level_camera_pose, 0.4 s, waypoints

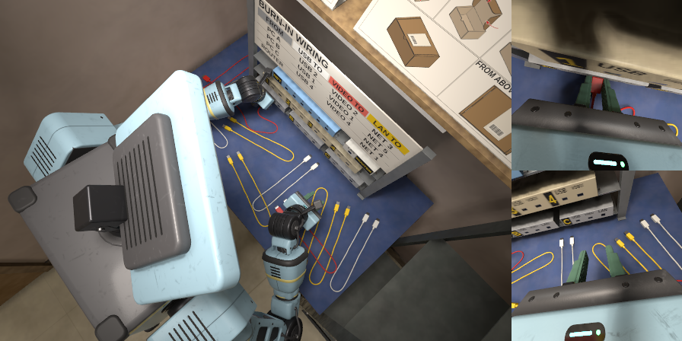R 204 1021 198, 58 65 49, 66 -2 -75, 33. L 56 1113 621, 37 87 31, 64 -1 -77, 19. Base. Camera 1166, 0 96 28, 100 0 0
R551755300558565549566498425033 L514778405537587531564499423019 B500500500

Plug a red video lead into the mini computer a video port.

R551755300558565548565498424033 L514778406538586533565501424000 B499500500
